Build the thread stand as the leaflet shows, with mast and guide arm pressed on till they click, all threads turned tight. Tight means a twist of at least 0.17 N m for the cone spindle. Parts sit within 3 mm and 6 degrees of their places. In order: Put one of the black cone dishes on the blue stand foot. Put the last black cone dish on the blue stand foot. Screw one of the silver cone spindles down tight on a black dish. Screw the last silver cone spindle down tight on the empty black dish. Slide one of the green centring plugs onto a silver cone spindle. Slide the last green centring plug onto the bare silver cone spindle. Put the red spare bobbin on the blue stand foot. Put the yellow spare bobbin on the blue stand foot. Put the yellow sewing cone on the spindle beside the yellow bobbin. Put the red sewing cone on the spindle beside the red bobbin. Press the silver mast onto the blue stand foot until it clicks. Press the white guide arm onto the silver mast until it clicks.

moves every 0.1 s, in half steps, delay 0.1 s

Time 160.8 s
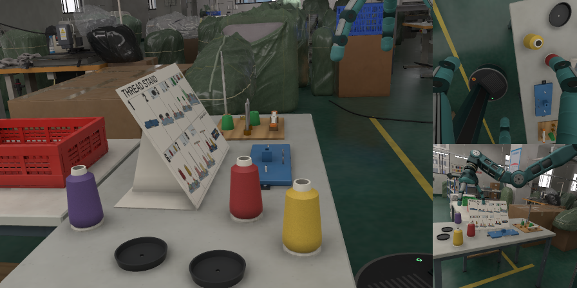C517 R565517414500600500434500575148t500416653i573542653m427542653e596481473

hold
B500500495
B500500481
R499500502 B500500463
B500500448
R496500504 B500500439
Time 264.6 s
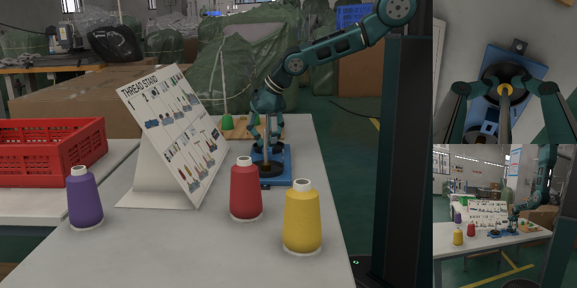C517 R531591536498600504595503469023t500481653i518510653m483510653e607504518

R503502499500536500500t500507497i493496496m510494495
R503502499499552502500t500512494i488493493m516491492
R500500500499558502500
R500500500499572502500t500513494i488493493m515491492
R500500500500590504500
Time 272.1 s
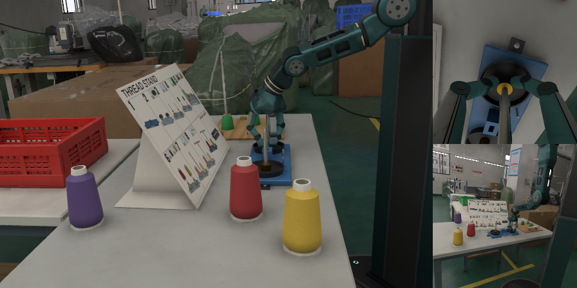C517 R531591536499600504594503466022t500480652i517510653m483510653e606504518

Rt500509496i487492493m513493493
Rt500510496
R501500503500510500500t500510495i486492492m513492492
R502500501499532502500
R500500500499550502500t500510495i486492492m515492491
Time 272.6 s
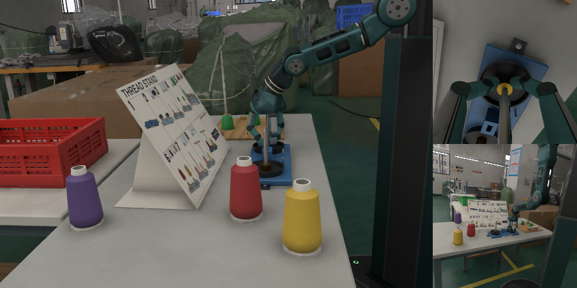C517 R531591536498600504594503466019t500482652i515509652m485509652e607504518

R500500500499558502500t500510496i487492493m513492493
R500500500499570502500
R500500500498588504500
R500500500500600504500
R500500500500606504500t500511495i485491492m515491491
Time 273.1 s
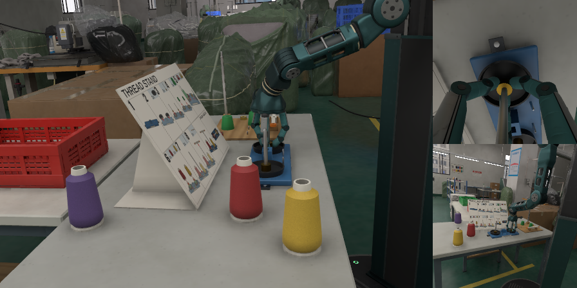C517 R531591536498600503557504418019t500482652i515509652m485509652e601504519

R500500500498608504500t500513494i483490490m517490490
R499500502498610504500t500514493i481489489m519489488
R499500502498610504500
R500498500497608505500
R502498501496608504500
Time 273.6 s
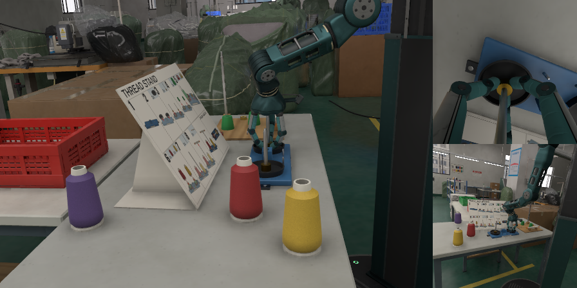C517 R531591536498600504460503408019t500482652i515509652m485509652e583502519

R501500503496608503500
R499500502498608504500
R500498500498608504500
R502498501497608505500
R502500501497608505500
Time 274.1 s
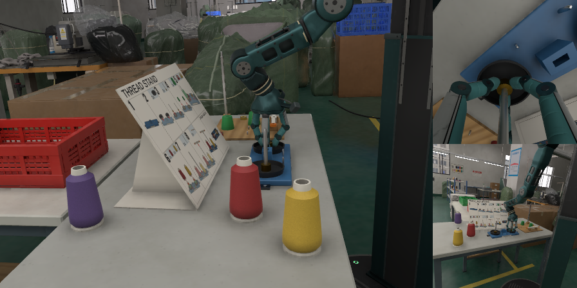C517 R531591536499600504401499486018t500482651i515509652m485509652e570499523

R502500501497608505500
R500500500497608505500
R500500500499608506500
R502500501499606506500
R502500501497608505500
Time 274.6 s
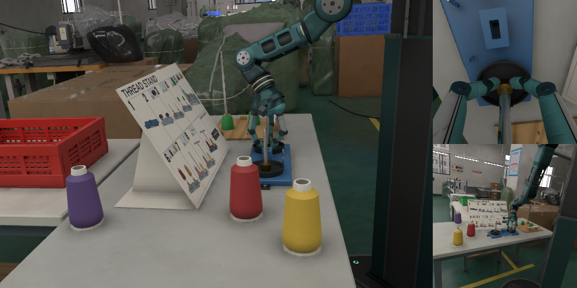C517 R531591536499600504437496578018t500482651i515509652m485509652e574500528

R500500500497608505500
R500500500499608506500
R502500501499608506500
R500500500500608504500
R500500500500606504500
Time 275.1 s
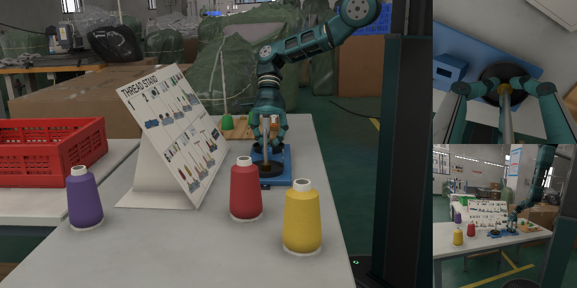C517 R531591536499600504534497594018t500482651i515509652m485509652e590503524

R502500501499604506500
R502500501500598504500
R502500501500590504500t500509496i487493493m513493493
R502500501500574504500t500502499i497498499m503498499
R502500501501560503500t500499500i501500500m499500500
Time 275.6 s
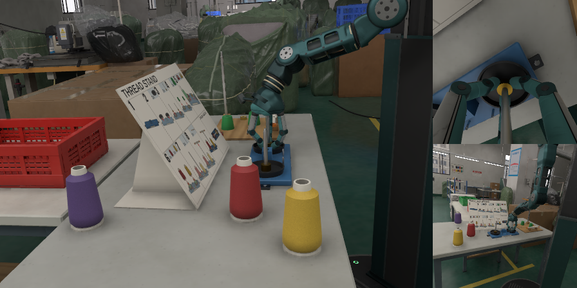C517 R531591536499600504596500527019t500482651i515509652m485509652e604504518

R502500501501556503500t500499500i501501500m499501500
R501500503498546504500t500499500i502501500m499501500
R498500504498524504500t500499500i503501500m498501500
R499500502t500499499m499501499
hold
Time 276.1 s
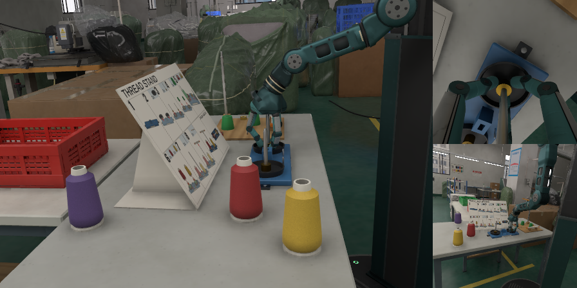C517 R531591537498600504599503484025t500479652i517510652m481511653e607504517

hold
hold
R502500496502478496500
R502500496502456496500t500501500
R498500499501446498500i501501500
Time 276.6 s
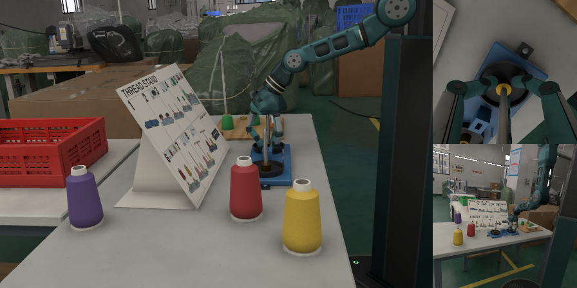C517 R531591536499600504600502494027t500478651i519511652m481511652e607504517

R497500501501440498500
R499500502502426496500
R500500500502412496500
R498500499502402496500
R497500501502394496500
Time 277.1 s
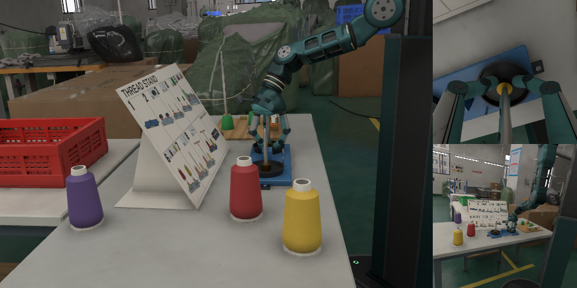C517 R531591536498600504581499559027t500479651i520511652m481511651e601504518

R499500502500392496500t500500501
R499500502501392494500t500498501m499501501
R499500502503392495500
R500500500503392495500i501500500
R500500500503392495500t500499500
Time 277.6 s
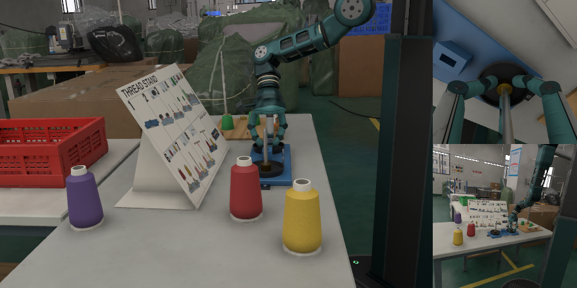C517 R531591536497600504492496600029t500477652i520511652m480511652e586503526

R500500500503392495500
R500500500503392495500
R500500500503392495500
R498500499503394495500
R498500499503394495500
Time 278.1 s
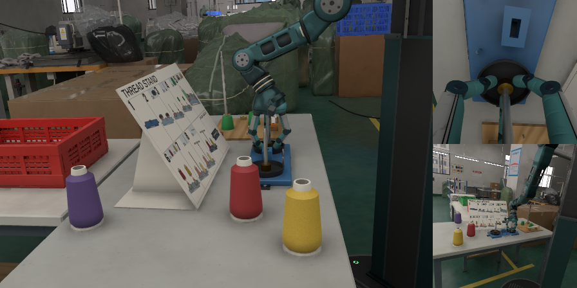C517 R531591536497600504410496544030t500477652i520512652m480512652e572499527

R501500498503392495500
R500500500503392495500
R500500500503394495500
R501500498502394496500
R501500498502392496500
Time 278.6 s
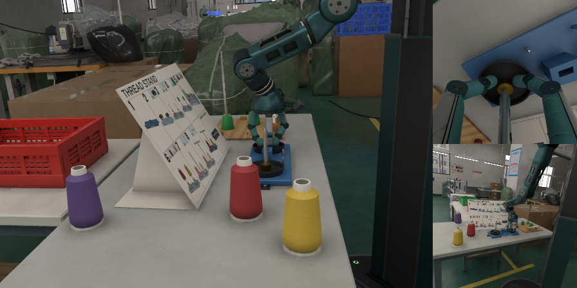C517 R531591536498600504415500447030t500477652i520512652m480512652e572500521

R502500501502392496500
R500500500504392497500
R500500500504394497500
R503500499502394496500
R503500499502394496500
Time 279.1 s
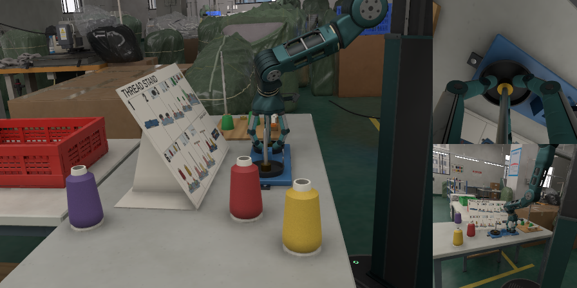C517 R531591536498600504502504400030t500477652i520512652m480512652e589503519

R502500501502396496500
R502502501502400496500
R501502498501412498500t500504500i496498500m504498500
R500500500501430498500
R499500502501440498500t500504500i496498500m504498500
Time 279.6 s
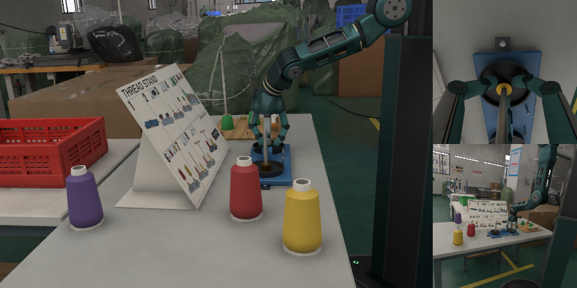C517 R531591536499600504580503440026t500479652i519511652m482511653e604504519

R500500500501446498500t500499500i496498500m504497500
R499500502502464501500i496498500m502499500
Rt500505498i495497497m505497497
R501500503500496500500t500512496i487493493m513492493
Rt500516493i481489488m520488488
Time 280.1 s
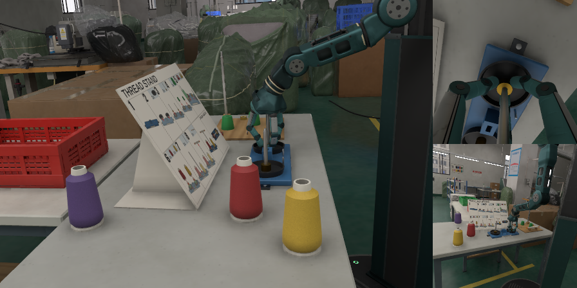C517 R531591536498600504595503469021t500481652i516509652m484509653e607504518

R500500500t500515493i481489488m521488487
R500500500
R500500500500502500500
R500500500500520500500m520489488
R500500500500542500500
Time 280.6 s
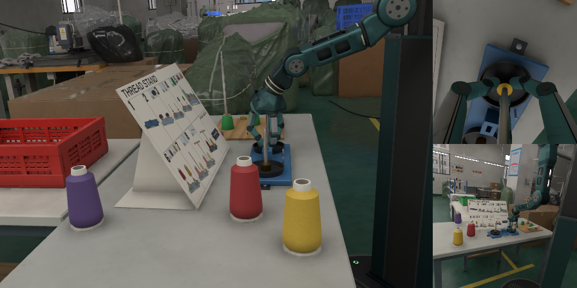C517 R531591536498600504594503467019t500482652i515509652m485509652e607504518

R500500500499554502500
R500500500499560502500
R500500500498576504500
R500500500498594504500
R500500500498604504500
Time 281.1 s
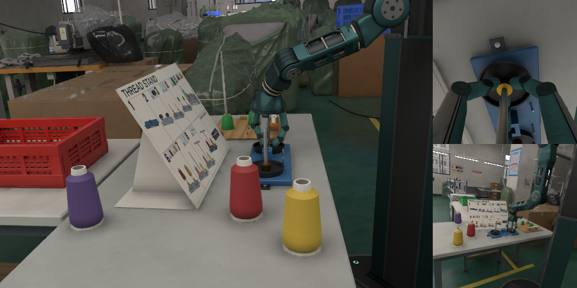C517 R531591536498600504559504419018t500482652i515509652m485509652e602504519

R500500500498608504500
R500500500498608504500
R500500500498608504500
R499500502498608504500
R499500502498608504500i482491490m520489488
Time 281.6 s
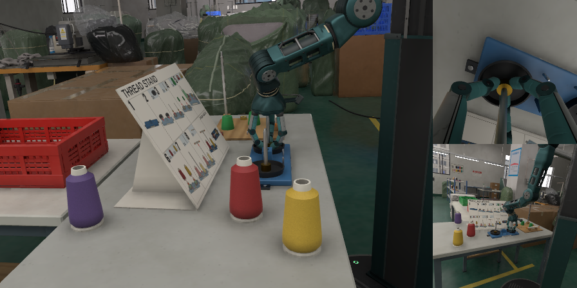C517 R531591536498600504462503407018t500482652i515509651m485509652e585503519

R499500502498608504500
R499500502496610504500
R499500502496608504500i481491490m520490488
R499500502497608505500
R500500500497608505500i481491490m520490488
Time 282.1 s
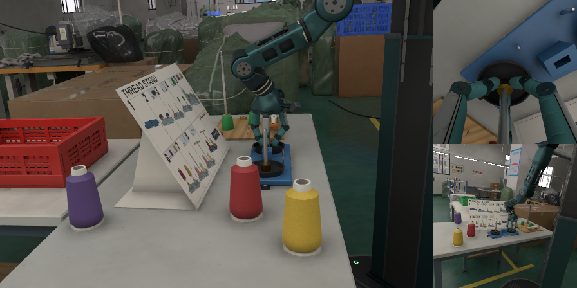C517 R531591536499600504401499483018t500482651i515509652m485509652e571499522

R500500500497610505500t500514493i481491489m520490488
R499500502497610505500i481491489m520490488
R501500503496610507500i481491489m520490488
R501500503498608508500i481491489m520490488
R499500502499608506500i481491489m520490488
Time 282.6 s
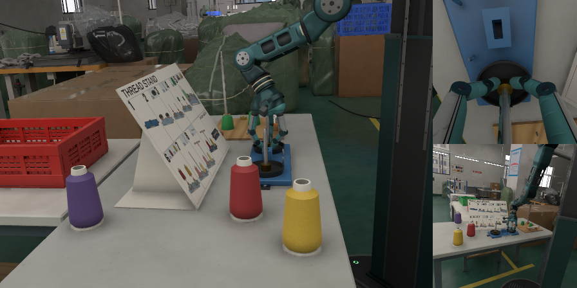C517 R531591536499600504435496576018t500483651i515509652m485509652e573499528

R499500502497610505500i481491489m520490488
R501500503498610508500i481491489m520490488
R502500501498610508500i481491489m520490488
R502500501499610506500i481491489m520491488
R502500501499610506500i481491489m520491488
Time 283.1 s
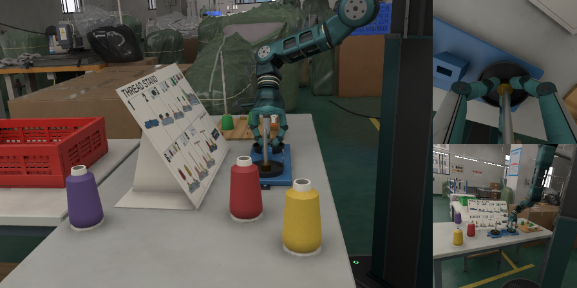C517 R531592536500600503531497595018t500483651i515509652m485509652e588503525

R502500501501608507500i481491489m520491488
R502500501501604507500i481491489m520491488
R502500501501600507500i482492490m519491489
R502500501500586504500t500507497i491496496m510496496
R502500501500570504500t500499500i500500501m500500501
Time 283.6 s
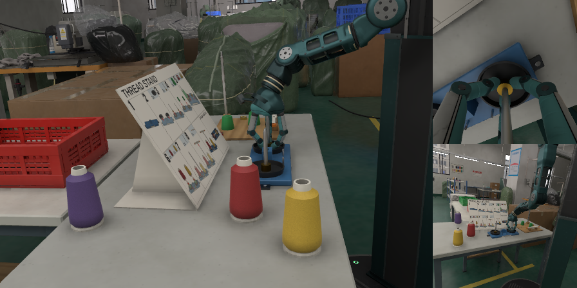C517 R531592536500600503596499529018t500482651i515509652m485509652e602504518

R502500501502560505500i501500500m499501500
R501500503502554505500t500499500i501501500m499501500
R500500504500538504500t500499499i502501499m498501499
R498500504m498501499
Rm498501500
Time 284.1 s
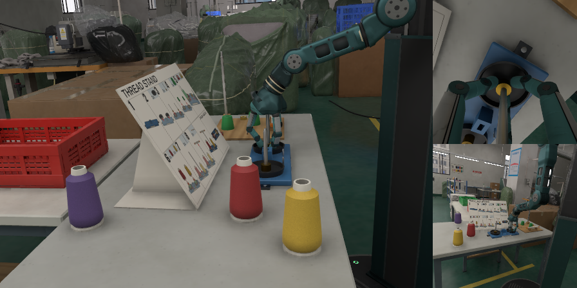C517 R531592536498600503599502483024t500479652i517510652m482510652e607504517

hold
hold
Rt500501500
R499500497500494500500
R499500497501474498500
R501502498502454496500m501500500
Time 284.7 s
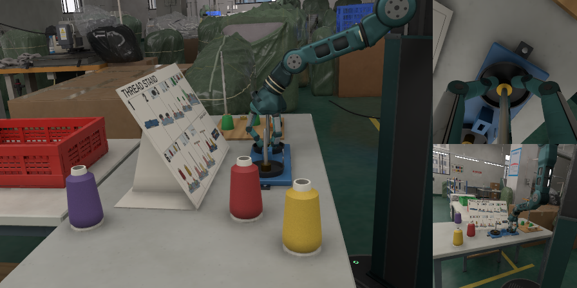C517 R531591536498600503599502488026t500479651i518511652m481511652e607504517

R500502500502446496500
R502500501501438498500
R500500500501422498500
R498500499502410496500
R497500501502402496500
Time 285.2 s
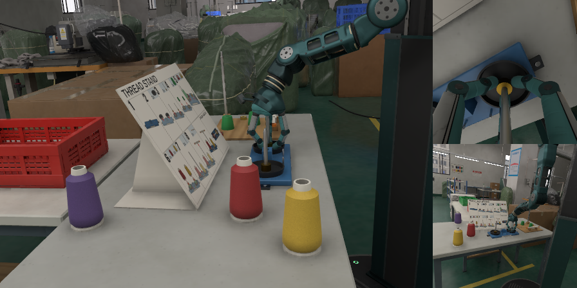C517 R531592536499600504588499547025t500479651i518511652m482510652e603504518

R499500502502398496500
R499500502502394496500
R499500502502394496500
R499500502501394494500t500499500i501501500m499501500
R500500500501396494500
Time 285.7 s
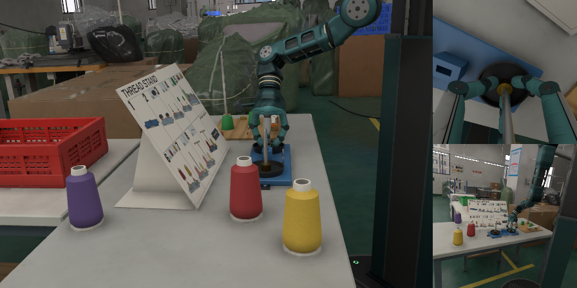C517 R531592536497600504510496599025t500479651i518511652m482510652e589503525

R500500500503396495500
R500500500503394495500
R498500499503396495500t500499501
R498500499503396495500m499500500
R500500500503396495500t500499501
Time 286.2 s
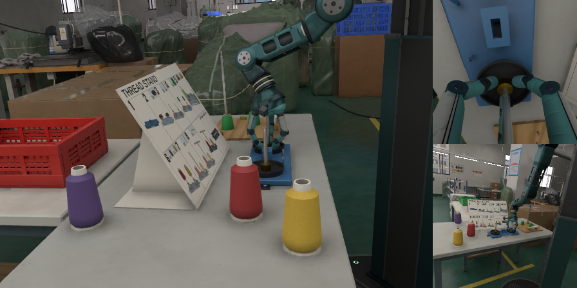C517 R531592536498600504422496563027t500478652i519511652m481511652e574499528

R500500500503396495500
R501500498502396496500t500498501
R498500499502396496500
R500500500503396495500t500499500
R501502498503396495500t500503500i498499500m502499500
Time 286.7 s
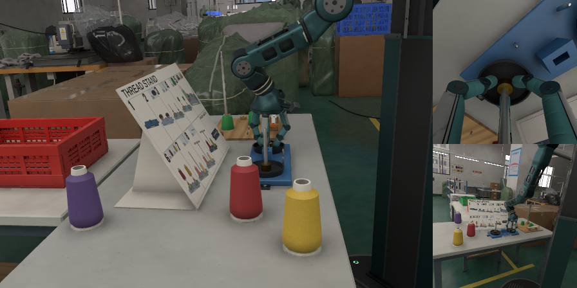C517 R531591536498600504405499469029t500477653i519511652m480511652e571499523

R500500500502396496500t500505500i497498501m503498501
R502500501502406496500t500505500
R502500501503444499500t500505500i499500500m504498500
R500502500502482501500t500501500i501501500m505497500
R500502500500498500500t500502499i497498499m503498499
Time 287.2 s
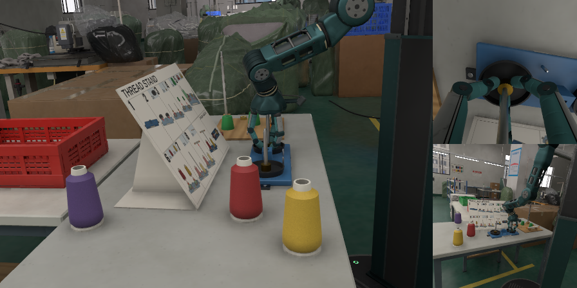C517 R531591536498600504452503412022t500482653i517510653m483510653e581502519

Rt500507496i489494495m510494494
Rt500514493i482490490m516491490
R501500498500512500500t500512495i484491492m515492492
R500500500499550502500t500511495m515492492
R500500500498588504500t500512495
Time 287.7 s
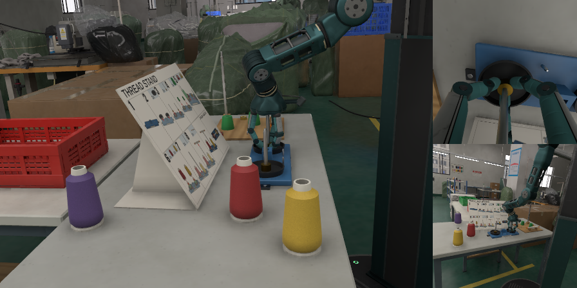C517 R531592536498600504445502417019t500483652i516509652m484509652e581502519

R500500500498604504500t500513494i484491492m516491491
R500500500498608504500
R498500499498608504500i483490491m518490490
R500500500497608505500t500514493i482489490m518490489
R499500502497608505500i481489489m519489488
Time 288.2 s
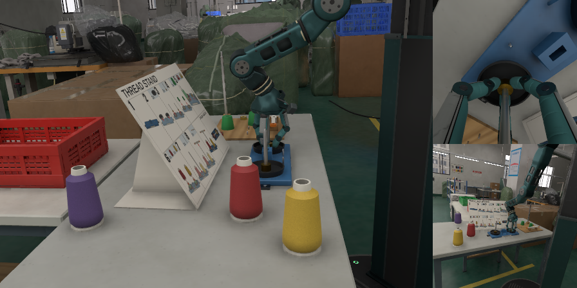C517 R531592536499600504400499500018t500483652i516509652m485509652e570498524

R499500502498606504500t500515492i480488488m520489488
R497500501498606504500
R499500502499608506500
R499500502499608506500
R499500502499606506500
